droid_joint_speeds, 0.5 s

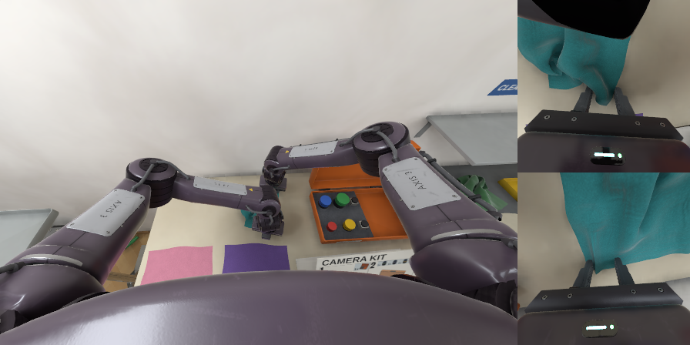R joints 79 12 -124 71 -49 -10 -17, 532 -88 15, 20 -4 -98, 19 98 0, 40. L joints 67 3 -112 88 -62 -31 158, 347 -52 13, 15 -4 -99, -25 -97 0, 40. Torso joints 834. Base. Head -3 54. Camera 127 -4 735, 58 -3 -81, -5 -100 0

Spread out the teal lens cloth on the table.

[0.00, 0.02, 0.00, 0.01, 0.01, 0.00, -0.01, 0.73, 0.00, 0.00, -0.01, 0.00, 0.01, -0.01, 0.00, 0.73, 0.000, 0.000, 0.000, 0.000, 0.00, 0.00]
